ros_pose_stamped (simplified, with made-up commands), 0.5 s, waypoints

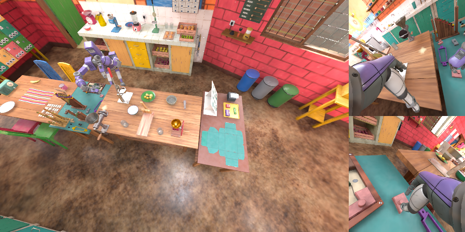R 632 -180 824, 0 0 -100, 9 100 0, 14, tips 15 26 124, 15 67 125, 6 43 74, -10 41 66. L 580 49 1094, 0 0 -100, -100 0 0, 96, tips 15 12 123, 21 -106 124, 4 -106 125, -13 -107 122. Base. Camera 2149 585 2298, -44 14 -89, 33 94 -1
right_pose: {position: {x: 0.6317, y: -0.1801, z: 0.8243}, orientation: {x: -0.043, y: -0.999, z: 0.000, w: 0.002}}
right_gripper: {position: 0.0139}
right_thumb: {thumb_x: 0.0146, thumb_y: 0.0262, thumb_z: 0.1241}
right_index: {index_x: 0.0153, index_y: 0.0668, index_z: 0.1250}
right_middle: {middle_x: 0.0062, middle_y: 0.0434, middle_z: 0.0743}
right_ring: {ring_x: -0.0101, ring_y: 0.0405, ring_z: 0.0658}
left_pose: {position: {x: 0.5796, y: 0.0489, z: 1.0942}, orientation: {x: 0.707, y: -0.707, z: 0.000, w: 0.000}}
left_gripper: {position: 0.0960}
left_thumb: {thumb_x: 0.0151, thumb_y: 0.0120, thumb_z: 0.1231}
left_index: {index_x: 0.0211, index_y: -0.1057, index_z: 0.1242}
left_middle: {middle_x: 0.0040, middle_y: -0.1062, middle_z: 0.1253}
left_ring: {ring_x: -0.0125, ring_y: -0.1069, ring_z: 0.1215}
base: {forward: 0.0000, left: 0.0000, turn_left: 0.000}

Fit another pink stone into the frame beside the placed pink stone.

right_pose: {position: {x: 0.6319, y: -0.1810, z: 0.7952}, orientation: {x: -0.044, y: -0.999, z: 0.000, w: 0.001}}
right_thumb: {thumb_x: 0.0148, thumb_y: 0.0266, thumb_z: 0.1238}
right_index: {index_x: 0.0152, index_y: 0.0666, index_z: 0.1250}
right_middle: {middle_x: 0.0066, middle_y: 0.0435, middle_z: 0.0737}
right_ring: {ring_x: -0.0101, ring_y: 0.0406, ring_z: 0.0654}
left_pose: {position: {x: 0.5794, y: 0.0488, z: 1.0942}, orientation: {x: 0.707, y: -0.707, z: 0.000, w: 0.001}}
